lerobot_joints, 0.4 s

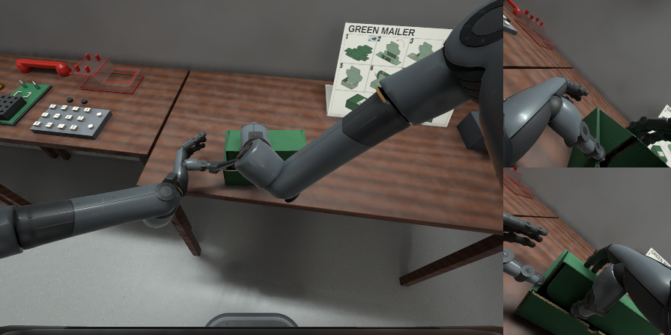R joints 98 34 -126 113 20 -66 137, 559 5 110, 30 0 -96, 96 0 30, 72, tips 17 3 123, 28 91 124, 6 92 124, -16 89 121. L joints 32 61 -70 111 130 43 19, 575 116 91, 55 -82 -17, -83 -56 1, 96, tips 13 11 122, 29 -106 124, 6 -107 125, -18 -107 121. Torso joints 675. Base. Head 0 54. Camera 122 0 639, 58 0 -81, 0 -100 0
{"right_j1.pos": 98.1, "right_j2.pos": 34.2, "right_j3.pos": -126.3, "right_j4.pos": 112.6, "right_j5.pos": 20.0, "right_j6.pos": -66.4, "right_j7.pos": 137.2, "right_grip.pos": 75, "right_thumb_x.pos": 16.7, "right_thumb_y.pos": 2.6, "right_thumb_z.pos": 123.5, "right_index_x.pos": 27.6, "right_index_y.pos": 90.8, "right_index_z.pos": 124.3, "right_middle_x.pos": 5.6, "right_middle_y.pos": 92.0, "right_middle_z.pos": 124.3, "right_ring_x.pos": -16.3, "right_ring_y.pos": 88.9, "right_ring_z.pos": 121.3, "left_j1.pos": 31.9, "left_j2.pos": 60.6, "left_j3.pos": -70.5, "left_j4.pos": 110.8, "left_j5.pos": 129.6, "left_j6.pos": 42.8, "left_j7.pos": 19.1, "left_grip.pos": 100, "left_thumb_x.pos": 13.2, "left_thumb_y.pos": 11.4, "left_thumb_z.pos": 121.9, "left_index_x.pos": 29.0, "left_index_y.pos": -105.6, "left_index_z.pos": 123.6, "left_middle_x.pos": 5.6, "left_middle_y.pos": -107.0, "left_middle_z.pos": 124.6, "left_ring_x.pos": -18.0, "left_ring_y.pos": -106.8, "left_ring_z.pos": 121.0, "t1.pos": 674.6, "forward.pos": 0.0, "left.pos": 0.0, "turn_left.pos": 0.0, "pan.pos": 0.0, "tilt.pos": 54.4}

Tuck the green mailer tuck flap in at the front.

{"right_j1.pos": 96.9, "right_j2.pos": 34.5, "right_j3.pos": -126.3, "right_j4.pos": 115.6, "right_j5.pos": 18.3, "right_j6.pos": -70.0, "right_j7.pos": 138.3, "right_grip.pos": 81, "right_thumb_x.pos": 16.9, "right_thumb_y.pos": 0.9, "right_thumb_z.pos": 124.5, "right_index_x.pos": 27.8, "right_index_y.pos": 95.4, "right_index_z.pos": 124.7, "right_middle_x.pos": 5.6, "right_middle_y.pos": 95.2, "right_middle_z.pos": 124.8, "right_ring_x.pos": -16.6, "right_ring_y.pos": 96.4, "right_ring_z.pos": 121.2, "left_j1.pos": 33.2, "left_j2.pos": 69.9, "left_j3.pos": -70.0, "left_j4.pos": 114.6, "left_j5.pos": 127.6, "left_j6.pos": 37.1, "left_j7.pos": 20.4, "left_grip.pos": 91, "left_thumb_x.pos": 15.5, "left_thumb_y.pos": 5.5, "left_thumb_z.pos": 123.5, "left_index_x.pos": 28.0, "left_index_y.pos": -95.9, "left_index_z.pos": 124.7, "left_middle_x.pos": 5.6, "left_middle_y.pos": -96.6, "left_middle_z.pos": 124.6, "left_ring_x.pos": -16.9, "left_ring_y.pos": -96.4, "left_ring_z.pos": 121.1, "t1.pos": 672.7, "forward.pos": 0.0, "left.pos": 0.0, "turn_left.pos": 0.0, "pan.pos": -0.1, "tilt.pos": 54.4}
